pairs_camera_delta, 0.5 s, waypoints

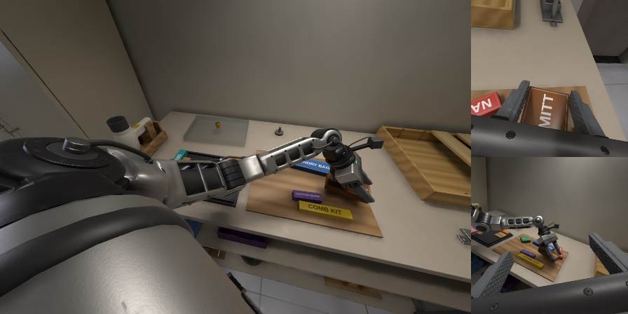R 376 168 32, -19 -63 75, 88 -45 -15, 110. L 393 98 468, 70 70 16, -46 61 -64, 57. Base. Head 42 44. Camera 473, 0 -72 -69

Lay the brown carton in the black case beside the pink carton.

R: position x=+0 y=+0 z=+0 | L: position x=-109 y=-37 z=+1 rotation rx=-0.3 ry=-2.4 rz=-2.4 grip=-2 | base forward=+0 left=+0 turn_left=+0.0 | head pan=-0.1 tilt=+0.0
